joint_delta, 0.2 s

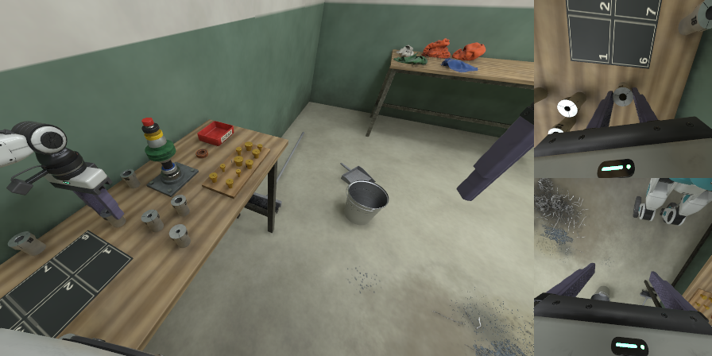R joints 135 58 -110 105 -63 102 -135, 399 -299 326, 0 0 -100, 0 100 0, 128. L joints 73 84 -85 88 89 -78 4, 396 544 54, 0 -1 -100, 0 100 -1, 44. Torso joints 365. Base. Camera 150 17 537, 70 15 -70, 21 -98 0

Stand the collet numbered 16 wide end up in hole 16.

L500500500500500500500490 B500500500
